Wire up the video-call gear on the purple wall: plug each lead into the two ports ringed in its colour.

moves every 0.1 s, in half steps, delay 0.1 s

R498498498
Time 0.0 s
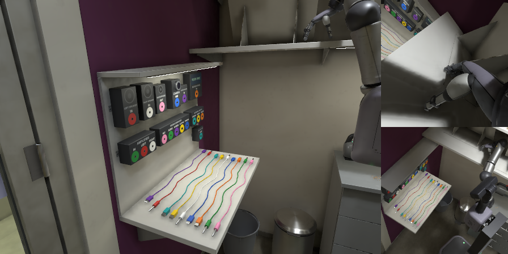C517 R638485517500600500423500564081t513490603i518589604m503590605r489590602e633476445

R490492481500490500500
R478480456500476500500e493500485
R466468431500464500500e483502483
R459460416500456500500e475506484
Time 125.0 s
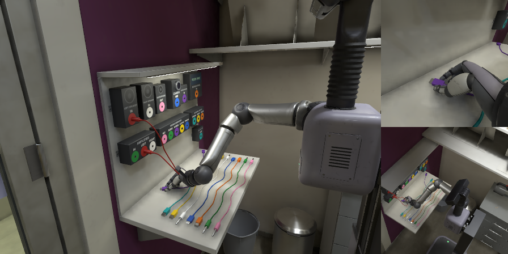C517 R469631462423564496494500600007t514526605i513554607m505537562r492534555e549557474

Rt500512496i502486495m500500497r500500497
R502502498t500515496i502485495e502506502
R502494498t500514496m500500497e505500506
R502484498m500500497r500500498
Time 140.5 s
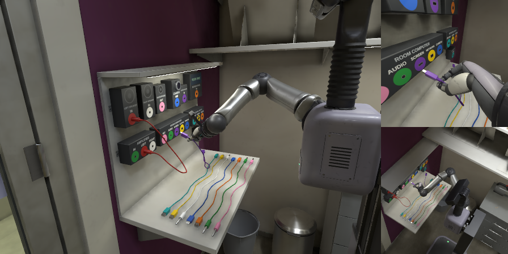C517 R494587479428565524533501595000t513535603i514545604m506537554r492535548e571530488

R456628448500450496500t500501501i500500501r500499506e460560493
R450628452502448498500t500504500i500496500e462564493
R453620458502448500500t500505500
R457612466502450504500t500505500i501495500
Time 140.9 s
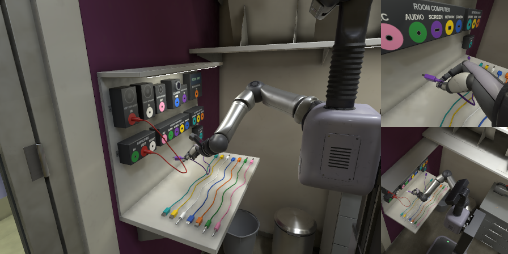C517 R488606470426567505507500600000t512536605i514546606m506536562r492534555e565538487

R464604475500456504500t501504499i501496499
R469596483500462504500t501510497i502489497m500500498r500500499
R477580490t501515495i502485495m500500497r500500497
R483564492500486502500t501516495i502485495
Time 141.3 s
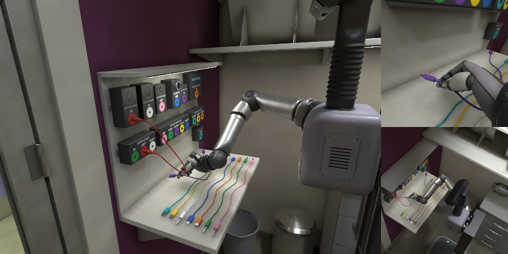C517 R482622466425565488484500599000t513537605i514545606m506537562r492534555e561547486

R486550495i503486494m500500497
R490540495t501512496i502489496m500500497r500500498
R492528495r500500498
Rm500500498
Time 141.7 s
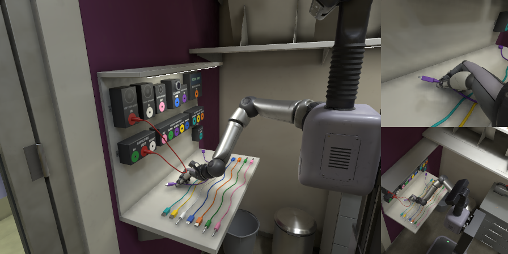C517 R480630465425565485480500598000t512536606i514543605m506537558r492534552e559553484

Rt501505498i501497499m500500501r500500501
R500504498t500493499i499508500m500500503r500500503
Rt500485499i498515500m500500504r500500504
Rt500483499i498516499m500499504
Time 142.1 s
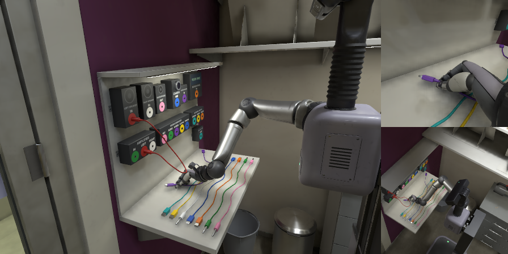C517 R479631465425564485480500598000t513534605i514545606m506537559r492534553e558554483

Rt499483499m500500502r500500502
Rt498487499i499508500
Ri499505500
R506498501i500504500
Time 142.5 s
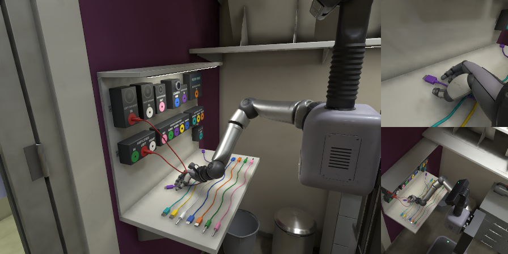C517 R479631465425565485480500598018t513517604i513558605m506537562r492534555e558554483

R520484502t499505500i500499500
R538468505t500512499i501493499m500500498r500501498
R551454508t501516498i501489498m500500497r500500497
R555452509
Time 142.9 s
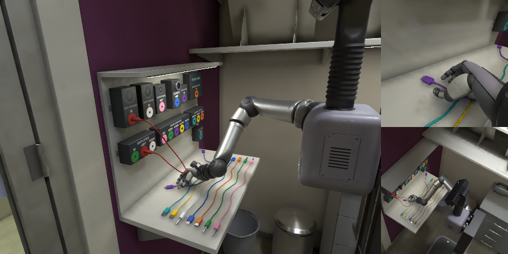C517 R482629466425565485480500598012t513522603i513556604m506537561r492534554e560553485

R542464506t500495501i499505501m500500502r500500502
Rt499491502i499508502m500499503
R510490499i499507502
Rt500501501i500499501
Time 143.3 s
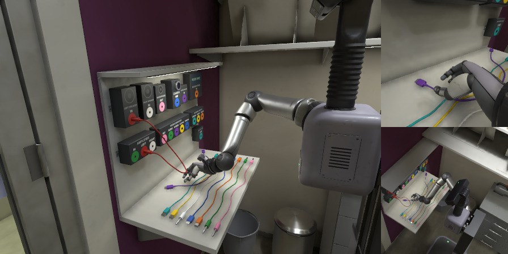C517 R488624467425565485480500598012t513522604i513557605m506536562r492534555e565548489

hold
Rt500502500
Rt500505499i500496499m500501499r500500499
Rt499500500i500499500m500501500r500499500
Rt500504499i500496499
Rt501507498i501493498m500500498r500500498
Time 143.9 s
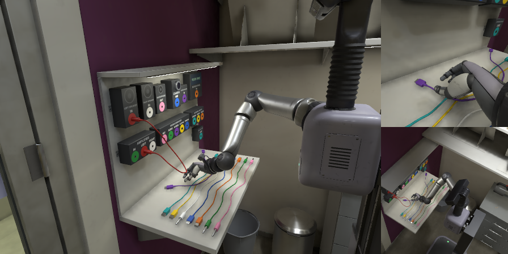C517 R489624467425565485480500598008t513525604i513554605m506537562r492534555e566548489

Rt501510497i501490497
Rt501508498m500500497
Rt499494502i499506502m499500502r500500502
Rm499500502
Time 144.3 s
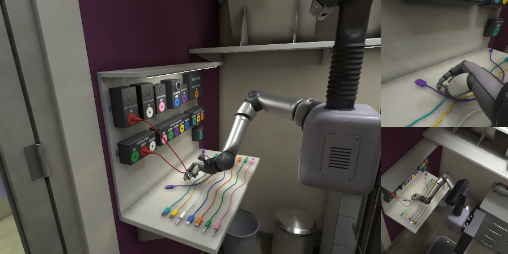C517 R489624467425565485481500598000t514534602i514545603m506537559r492534553e566548489

hold
Rm500500501
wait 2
R473506492501510494500
R447512485501518490500
